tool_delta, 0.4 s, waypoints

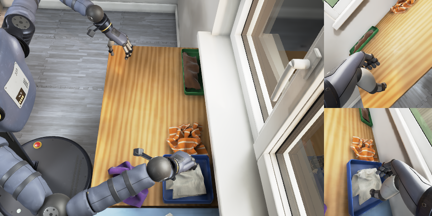R 113 979 443, 15 99 -5, 60 -5 80, 48, tips 15 16 124, 21 79 125, 4 78 125, -13 79 122, -27 81 109. L -151 994 1038, 0 100 -3, -97 0 25, 56, tips 15 -12 124, 21 -82 125, 4 -82 125, -13 -83 122, -27 -85 109. Base. Camera 1846, 4 80 59, 100 -5 0

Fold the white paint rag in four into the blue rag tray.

R521515506487494450499t500500500i500499500m500500500r500500500l500500500 L500500500500500500501t500500500i500500500m500500500r500500500l500501500 B500500500
